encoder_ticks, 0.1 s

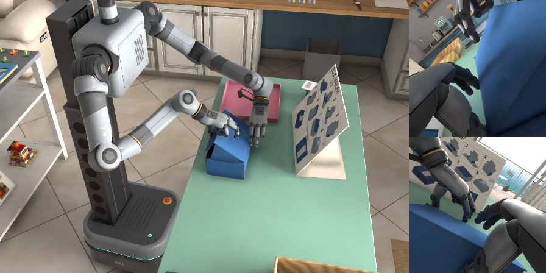R joints 18 41 -55 127 -4 -71 74, 495 -46 923, 19 18 -96, 98 3 20, 83, tips 17 -5 123, 28 95 125, 6 95 124, -13 40 67. L joints 36 29 -35 81 82 -62 -54, 599 37 852, 4 -22 -98, -15 96 -22, 69, tips 16 -4 123, 27 -90 125, 6 -90 125, -13 -41 66. Torso joints 691. Base. Camera 822 -1305 1985, -24 73 -64, 96 29 -2
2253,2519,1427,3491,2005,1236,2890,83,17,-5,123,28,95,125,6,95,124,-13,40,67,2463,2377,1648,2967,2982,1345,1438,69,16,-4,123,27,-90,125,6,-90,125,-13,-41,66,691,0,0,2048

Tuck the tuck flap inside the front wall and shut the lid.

2216,2517,1407,3454,1867,1316,2932,68,17,0,124,28,94,125,6,95,124,-13,40,66,2464,2377,1648,2967,2982,1344,1438,69,17,-4,123,28,-89,125,6,-89,125,-13,-41,65,691,0,0,2048
